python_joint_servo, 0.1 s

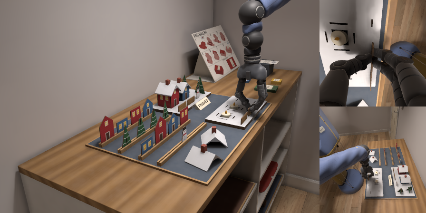R joints 102 55 -124 124 -68 -6 -26, 569 -331 57, -5 -1 -100, -100 -4 5, 0, tips 0 -11 175, 15 8 178, -15 9 177. Torso joints 778. Base. Camera 197 791 513, 55 -75 -37, -81 -58 -4
arm.servo_j([1.774, 0.954, -2.160, 2.167, -1.183, -0.099, -0.454])
arm.gripper.move(0.000)
arm.move_thumb(0.000, -0.011, 0.175)
arm.move_index(0.015, 0.008, 0.178)
arm.move_middle(-0.015, 0.009, 0.177)
torso.move(0.778)
base.move(0.000, 0.000, 0.000)

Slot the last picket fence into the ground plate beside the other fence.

arm.servo_j([1.765, 0.953, -2.162, 2.161, -1.177, -0.106, -0.459])
arm.move_thumb(0.000, 0.012, 0.163)
arm.move_index(0.015, -0.011, 0.169)
arm.move_middle(-0.015, -0.009, 0.169)
